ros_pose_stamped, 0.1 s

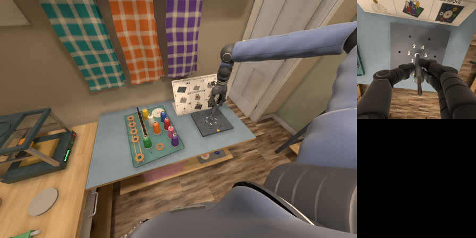R 689 -499 187, 0 0 -100, 6 -100 0, 5, tips 0 -14 176, 15 12 178, -15 15 178. Base. Camera 132 -34 764, 65 -21 -73, -31 -95 0
pose: {position: {x: 0.6890, y: -0.4985, z: 0.1871}, orientation: {x: -1.000, y: -0.028, z: 0.002, w: 0.001}}
gripper: {position: 0.0050}
thumb: {thumb_x: 0.0000, thumb_y: -0.0140, thumb_z: 0.1763}
index: {index_x: 0.0152, index_y: 0.0116, index_z: 0.1778}
middle: {middle_x: -0.0152, middle_y: 0.0153, middle_z: 0.1778}
base: {forward: 0.0000, left: 0.0000, turn_left: 0.000}

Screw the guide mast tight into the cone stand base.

pose: {position: {x: 0.6906, y: -0.4987, z: 0.1873}, orientation: {x: -0.983, y: 0.185, z: 0.002, w: 0.002}}
gripper: {position: 0.0000}
thumb: {thumb_x: 0.0000, thumb_y: -0.0060, thumb_z: 0.1733}
index: {index_x: 0.0152, index_y: 0.0066, index_z: 0.1758}
middle: {middle_x: -0.0152, middle_y: 0.0083, middle_z: 0.1758}
base: {forward: 0.0001, left: -0.0001, turn_left: 0.000}
